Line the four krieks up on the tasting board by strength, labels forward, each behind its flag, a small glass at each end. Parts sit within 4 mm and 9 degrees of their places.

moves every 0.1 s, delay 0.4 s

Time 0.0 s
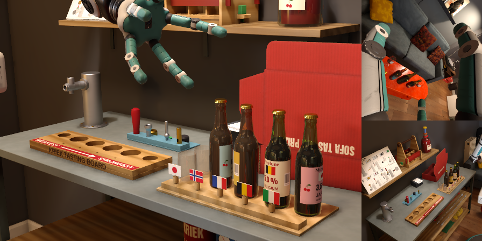C514 R500523475561529426421508439158t500410647i585472647m553573647r447573647l415472647e409419505

hold
R500500501502502500500t500504500i496501500m498497500r502497500l504501500
R500501505505505499500t500505500i495502500m497496500r503496500l505502500
R501502508508508498500
R502503511511510497500t500503500
R503503512513512497500t500509502i486504503m492488503r508488503l514504503
R503503513514513497500t500499500i499500500m499499500r501499500l501500500
R502503513514513497500t500501501i496501501m497496501r503496501l504501501
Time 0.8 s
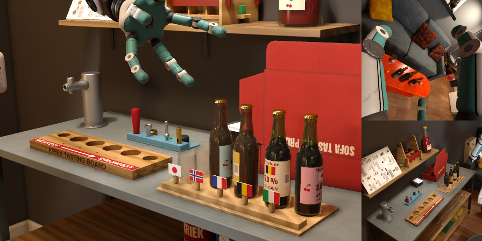C514 R500523477557532425419512443155t500414647i581474647m550569647r450569647l419474647e409419505

R502503513513513497500t500513502i481506502m488484502r512484502l519506502
R502503512513512497500t500500499i503499499m502503499r498503499l497499499
R502503512513512497500t500497498
R502503512514513497500m508511497r492511497
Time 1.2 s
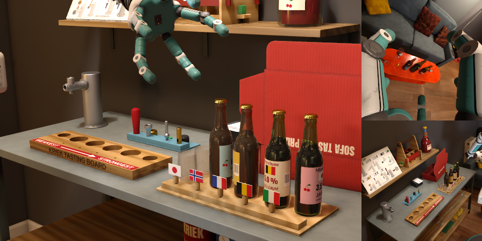C514 R501525482545544423411525462143t500418648i575476648m546564648r454564648l425476648e410420507

R502503512514513498500
R502503512513512498500
R502503512513512497500
R502504511514513497500
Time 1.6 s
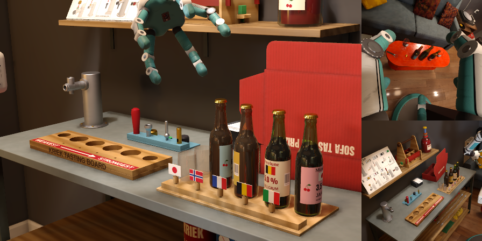C514 R501527488533558425407534485143t500419647i575476648m546564648r454564648l425476648e412420508

R502503511514513497500
R502503511513513497500
R502503511513513497500
R502503511513512497500
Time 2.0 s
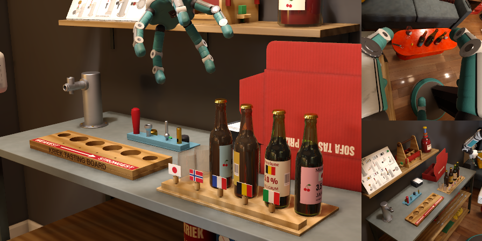C514 R502529494521572434408538513149t500417646i578474647m549567647r451567647l422474647e414421508

R502503512514512497500
R501503511514513497500
R501503511514513497500
R501504511513512497500
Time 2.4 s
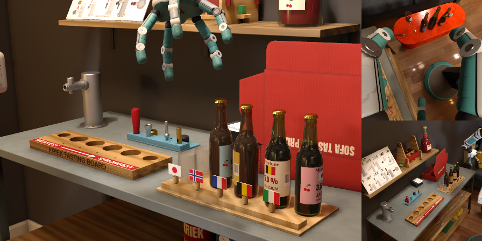C514 R503531499513582445414537534149t500417646i578474647m549567647r451567647l422474647e415422507

R501503511513512497500
R501503511513513497500
R501503511514513497500
R501504511514512497500
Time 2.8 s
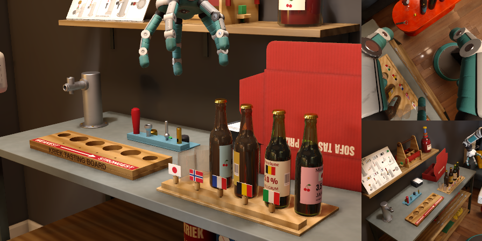C514 R503533505508591460424531556149t500417646i578474647m549567647r451567647l422474647e415422506

R501504511514512497500
R501504511513513497500
R501503511513513497500
R500503512514512497500
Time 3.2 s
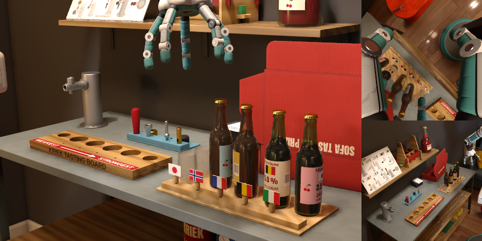C514 R504535511506597478437521575150t500417646i578474647m549567647r451567647l422474647e416422504

R500504512514512497500
R500504511513513497500
R501504511513513497500
R501504512514512496500
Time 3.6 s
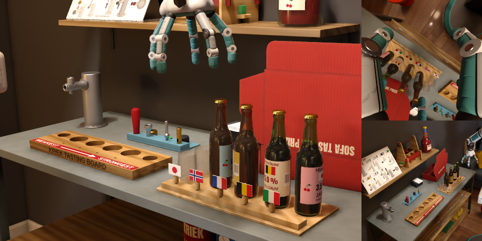C514 R505537516507600496453507588150t500417646i578474647m549567647r451567647l422474647e415421503

R500505512514512496500
R500504511513513497500
R500503511513512497500
R500503509511510497500
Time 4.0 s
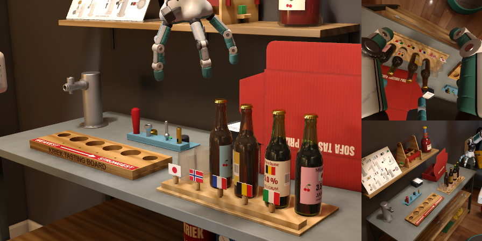C514 R506539522513598513471491595150t500417646i578474647m549567647r451567647l422474647e414421501

R500502506508507498500
R500501504505504499500
R500500502502502500500
hold
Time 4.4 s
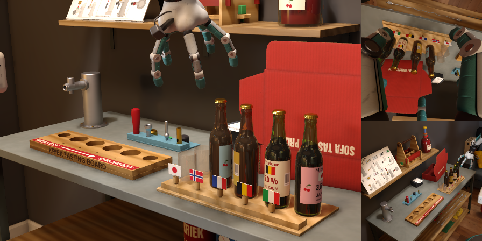C514 R506541528521593529487473595150t500417646i578474647m549567647r451567647l422474647e413420500

hold
hold
R499499499
hold
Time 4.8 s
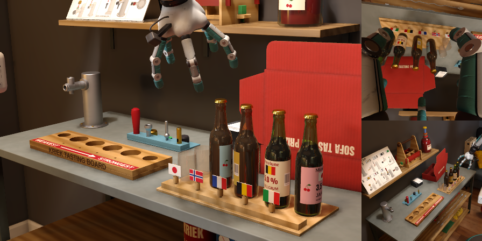C514 R507541529523591533493468594150t500417646i578474647m549567647r451567647l422474647e413420499

R498498499
hold
hold
hold
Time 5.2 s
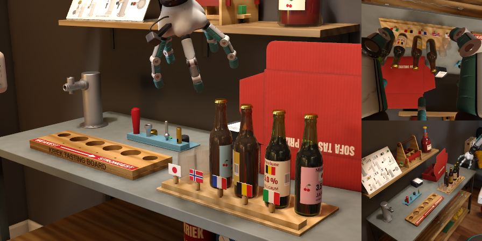C514 R506541529523591533492468594150t500417646i578474647m549567647r451567647l422474647e413420499

R503502509499499500500t500504501i499500500m499499500r501499500l501500500
R506504518497498499500t500507501i496501500m497496500r503496500l504501500
R508505525494496499500t500510500i493503500m495493500r505493500l507503500
R509505528491493498500t500510500i491503500m494492500r506492500l509503500
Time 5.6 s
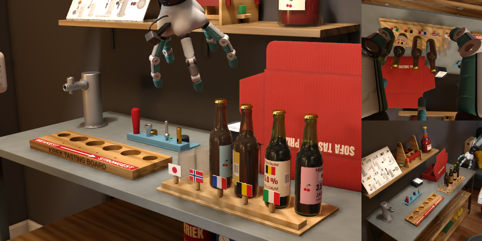C514 R506541529523591533492468594150t500417646i578474647m549567647r451567647l422474647e413420499

R510505529490491498500i490503500m494491500r506491500l510503500
R509506528490489498500t500505500i490503500m493491500r507491500l510503500
R509506528491488498500t500504500i490503500m493491500r507491500l510503500
R509506528493487499500t500505500i490503500m493491500r507491500l510503500
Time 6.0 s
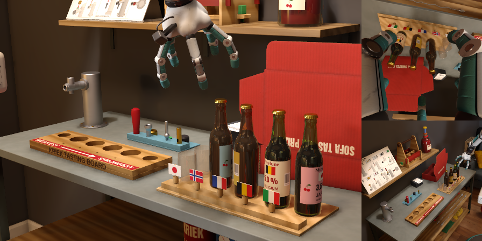C514 R509543537523593528488474596136t500425647i573476647m545562647r455562647l427476647e416421502

R510507529494486499500t500506500i490503500m493491500r507491500l510503500
R510508529494486500500t500507500i490504500m493490500r507490500l510504500
R509509529494486500500t500508500i489504500m493490500r507490500l511504500
R509509528494486501500t500508500i489504500m493490500r507490500l511504500
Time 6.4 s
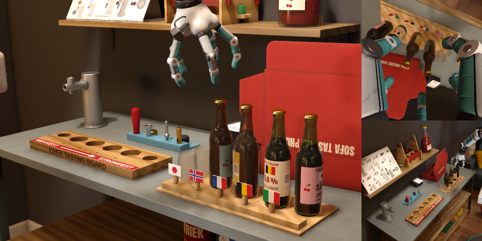C514 R513546549522596518471488595114t500432647i562480647m537552647r463552647l438480647e421425509

R509509526494486502500t500508500i489504500m493490500r507490500l511504500
R508509524495486504500t500509500i489504500m493490500r507490500l511504500
R507510522494487505500t500510500i488504500m493490500r507490500l512504500
R507511520494489506500t500511500i488504500m493490500r507490500l512504500
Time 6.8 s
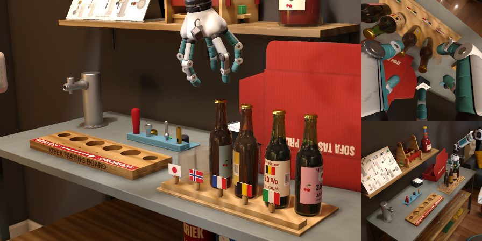C514 R517550562518597513452497588090t500441647i550484647m529541647r471541647l450484647e428431517

R506512517494491507500t500512499i489503499m497495499r503495499l511503499
R505513514495492507500t500512499i494502499m497495499r503495499l506502499
R504514510496495505500t500512500i496501500l504501500
R502513506498498503500t500506500i499500500m499499500r501500500l501500500
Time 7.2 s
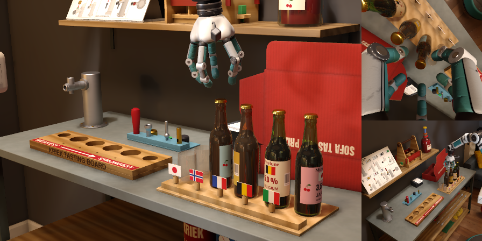C514 R521555572510599507436501576065t500452647i537488647m521529647r479529647l463488647e436440525

R500508503t500507498i486504495m492490496r508490496l514504495
Rt500501500i499500500m500500501r500500501l501500500
Rt500502500i499500500m500500501r499500500l501500500
Rt500510497i489504495m493491495r507491495l511504495
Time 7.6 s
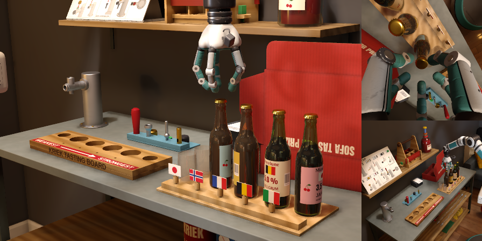C514 R523561578500600500429500570046t500466647i529491647m518524646r482524646l471491647e443451532

R499500499t500500501i503499501m502502501r499502501l497499501
R499506499t500500501m502503501
R499513499
R499519499
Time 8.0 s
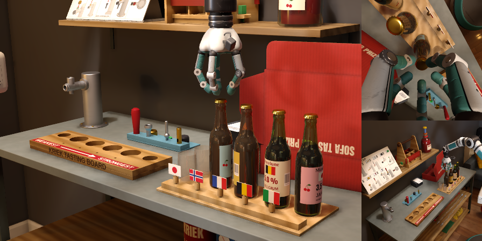C514 R523562578500600500428500570040t500469646i525492646m516522646r484522646l475492646e444454533

R499521499t500502500i499500500m499499500r501499500l501500500
R499519499t500505500i496502500m497496500r503496500l504502500
R499515499t500505500
R499508499t500505500i496502500m497496500r503496500l504502500
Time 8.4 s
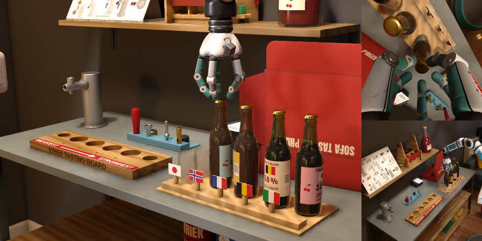C514 R523566578500600500428500570040t500471647i526491646m516522646r484522646l474491646e445455533

Rt500505500i495501500m497496500r503496500l505501500
Rt500505500i495501500m497496500r503496500l505501500
Rt500505500i495501500m497496500r503496500l505501500
Rt500505500i495502500m500499500r500499500l505502500
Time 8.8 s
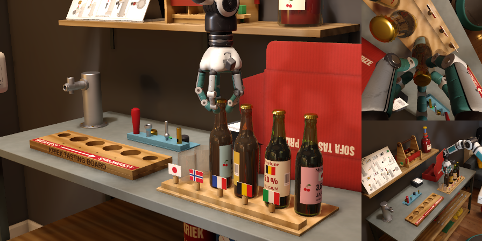C514 R523574578500600500428500570032t500476647i524493647m514520647r486520647l476493647e447459534

Rt500500499i500500499l505502500
Rt500505497i493502496m495493496r505493496l506502497
Rt500509495i486504492m490487492r510487492l512504493
Rt500510495m490487492l512504492
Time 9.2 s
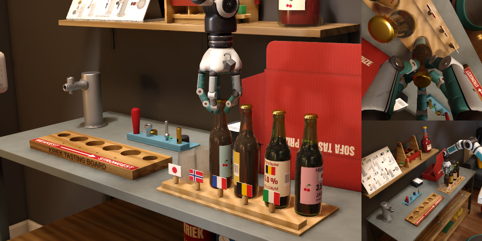C514 R523574578500600500428500570025t500480647i520493647m512517647r488517647l481494647e447459534

R499497499i486505493
R499495499i487505493r508489493
R499495500500503500500i486505492r509488492
R499495500500508499500t500511494i484506491m490486491r510487491l514505491
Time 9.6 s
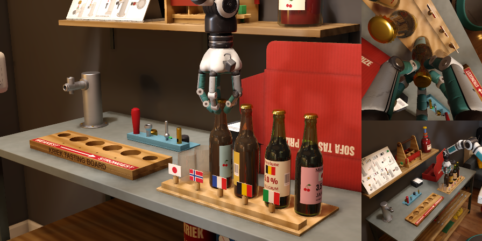C514 R523574578500600500428500570022t500482646i519494646m512516647r489516647l483494647e447459534

R499496500500517499500t500512494i483506490m489485490r511485490l516506490
R499496499500526500500i482507490m489484489
R499497499500535500500r511485489
R499497499500542500500
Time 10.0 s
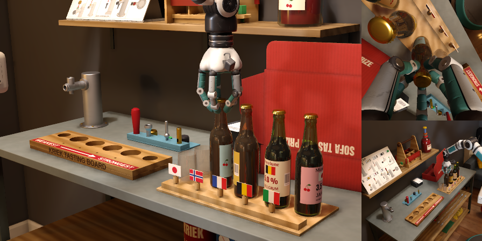C514 R523574578500600500431500572022t500482646i519494646m511516647r489516647l483494646e447459534

R499497500500546500500
R499497500500549500500
R499497499500550500500
R499497499500551500500
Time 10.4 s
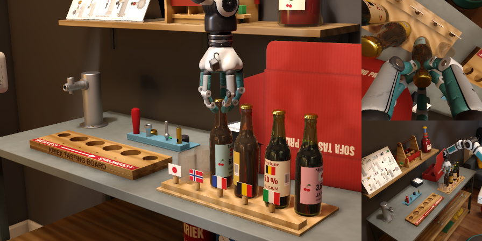C514 R523574578500600500467500594022t500482646i518494646m511516647r489516647l483494646e447459534

R499497499500551499500
R499497500500550499500
R498497500500548500500
R498497499500545500500
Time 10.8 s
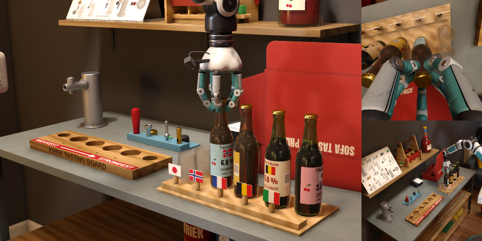C514 R523574578500600500546500589022t500482646i519494647m511516647r489515646l483494646e447459534

R499498499500539500500
R499497499501531500500
R499497499501521500500
R499497499500513500500
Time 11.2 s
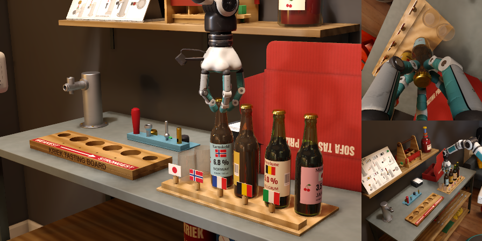C514 R523574578500600500589500545022t500482646i519494647m511516647r489515646l483494646e447459534

R499499500
R499501500t500509495i486505492m492488492r509489493l512505493
Rt500503499i495502498m497496498r503496498l504502498
Rt500499500i501500500m500501500r500501500l499500500
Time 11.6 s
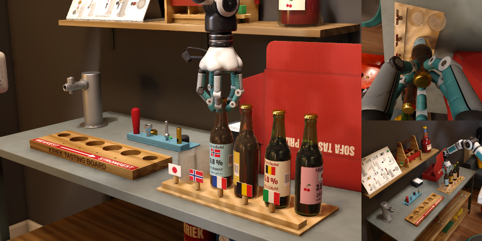C514 R523574578500600500600500506022t500482646i519494647m511516647r489515646l483494646e447459534

hold
Rt500499500m501500500r500500499
Ri501500499m501500499r500500499l500500499
Rt500497499i503499499m502502499r498502499l497499499
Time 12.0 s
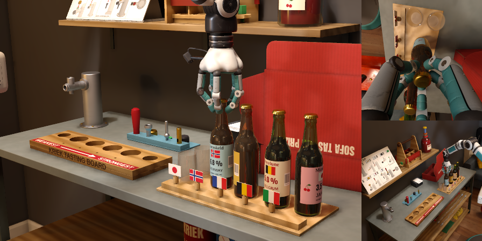C514 R523574578500600500600500504023t500481647i519494647m512516647r489516647l482494646e447459534

Rt500492500i507498500m504505500r496505500l493498500
Rt500489500i509497500m506508500r494508500l489497500
Rt500492500i507498500m504506500l490497500
Rr497504500l494498500
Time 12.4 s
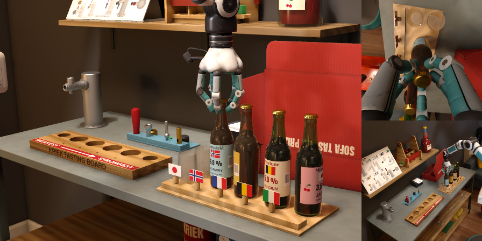C514 R523574578500600500600500504026t500480647i521493647m513518647r488517647l481493646e447459534

Ri501500500l498499500
Rl501500500
hold
hold
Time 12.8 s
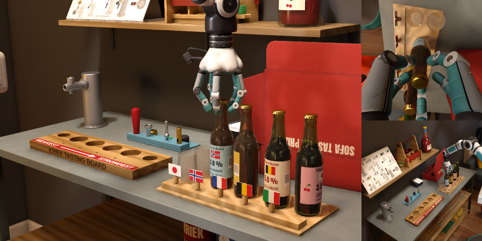C514 R523574578500600500600500504044t500470646i528491646m517524646r482524646l471491646e447459534

R499488499
R499477499t500497500i503499500m502502500r499502500l498499500
R499474500500501499500t500494500i506498500m504505500r497505500l494498500
R499480500500503500500t500491500i509497500m506508500r495507500l491497500
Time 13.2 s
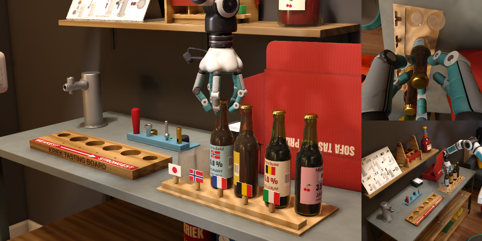C514 R523574578500600500600500504045t500469646i529491646m518525646r482525646l471490646e447459534

R500487501500506500500t500490500i510497500m506508500r494508500l490497500
R501493501500510500500
R501496502500514500500
R502496502500517500500m501502500
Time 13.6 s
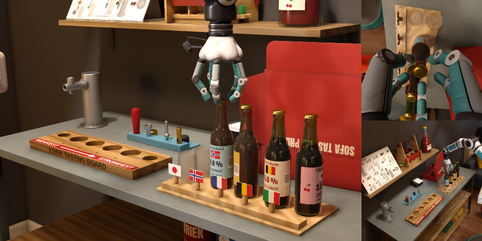C514 R523566578500600500600500503052t500465646i532490646m520527646r480527646l468489646e445456533

R502496502500518500500
R502497502500518500500
R503497503500517500500
R503497503500517500500
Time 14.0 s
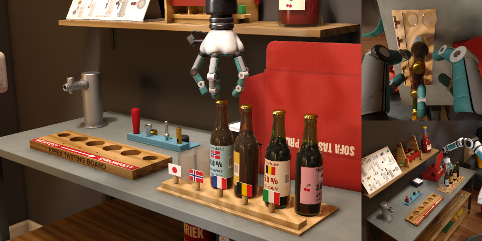C514 R524564579500600500599500486069t500457646i540487646m525534646r475534646l460487646e445455533

R503497503500518500500
R503497503500518499500
R502499503500517499500
R503499503501516500500
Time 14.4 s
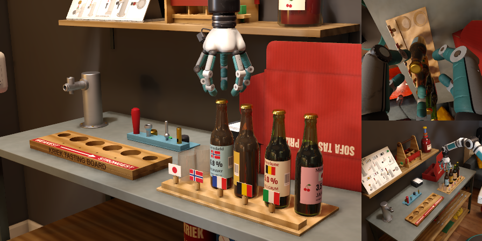C514 R525563580500600500592500461070t500457646i541487646m525535646r475534646l459487646e445456534

R503500503501512500500
R503500503500508500500
hold
R500499500500501500500
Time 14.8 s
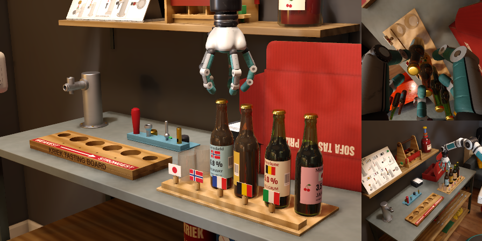C514 R527562582500600500579500438070t500457646i541487646m525535646r475534646l459487646e446458535

hold
hold
hold
R494496493501498498500t500498500i502499500m502502500r498502500l497499500
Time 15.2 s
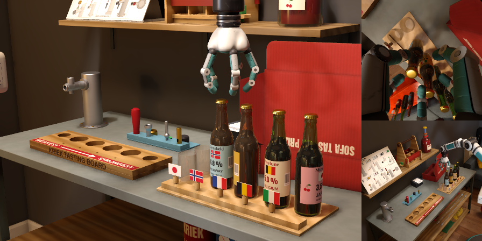C514 R528563583500600500572500431070t500457646i541487646m525535646r475534646l459487646e447460535

R488493487501494497500t500494500i506498500m504505500r496505500l494498500
R486491484502490496500t500491500i509497500m506507500r494508500l491497500
R487492486502486494500t500489500i511496500m506509500r493509500l490497500
R488493487501484494500t500489500i511496500m507509500r493510500l489497500
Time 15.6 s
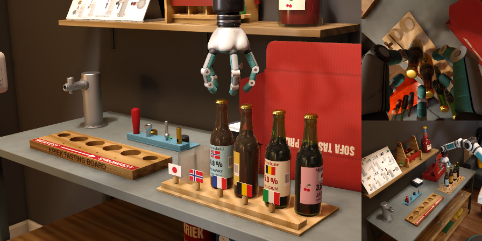C514 R528562583500600500572500431070t500457646i541487646m525535646r475534646l459487646e447460535

R489493489501483494500t500489500i511496500m507510500r493510500l488496500
R490494489501483495500t500492500i508497500
R490494489500483495500
R491495489499482495500
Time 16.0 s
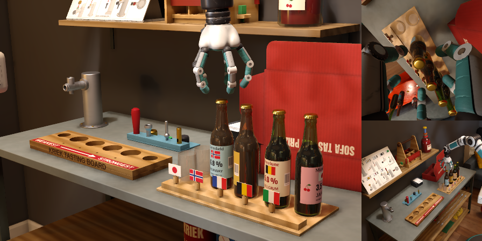C514 R523560577507600503582496444090t500447646i550484646m531542647r469542647l450484646e442449531

R491494489499482496500i501500500
R490494488498483496500
R490494488498483496500
R490495489498482497500
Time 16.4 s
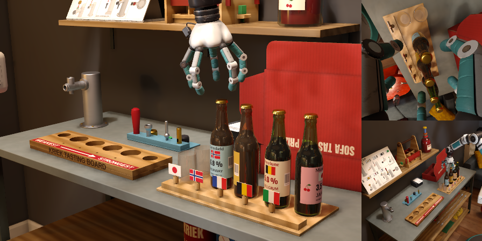C514 R519557573514599507594489466109t500437646i559481646m537550647r463550647l440480646e436441527

R490495489497482497500
R490495489497483496500
R490495488497483496500
R490495488497483496500
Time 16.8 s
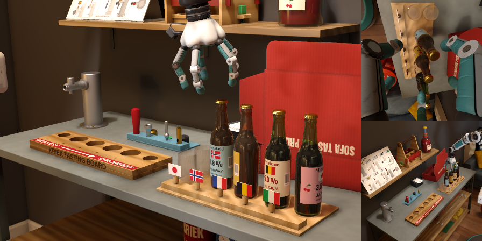C514 R516555568518598509598483492109t500437646i559481646m537551646r463551647l440480646e432436524

R490495488497483496500
R490495489497483497500
R490495489496483497500
R490495488496483496500
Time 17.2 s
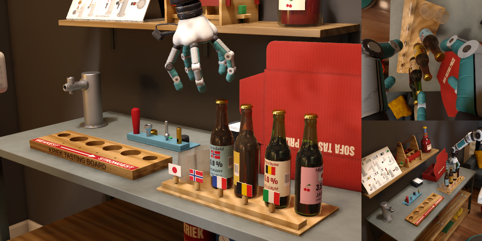C514 R512554564521597509596478519109t500437646i559481646m537551646r463551647l440480646e427432520

R490495488496482496500
R490496488496483496500
R490495488496483496500
R488495487496484496500
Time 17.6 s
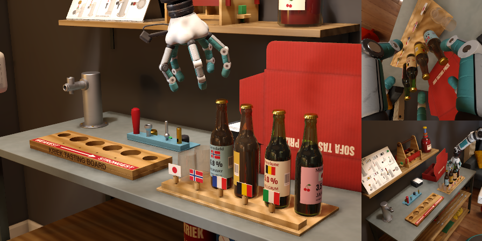C514 R508551558524596510585474546109t500437646i559481646m537551646r463551647l440480646e422427516

R487495485497485497500
R487495484498489498500
R489495485499494498500
R492496491
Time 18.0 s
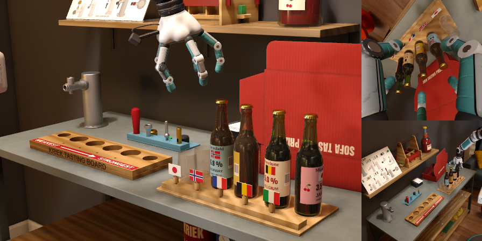C514 R504550554527596511570473565109t500437646i559481646m537551646r463551647l440480646e418424514

hold
R500499499499500500500
R500500500
hold
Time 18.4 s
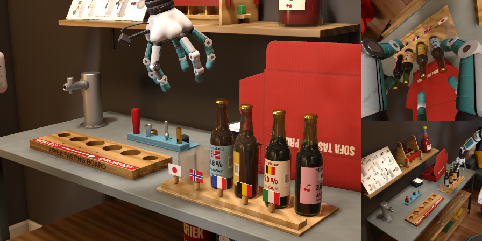C514 R500548548529595513560472575109t500437646i559481646m537551646r463551647l440480646e413421510

R499500499
R499503499e500504500
R500509499e500510500
R500515499e500516499
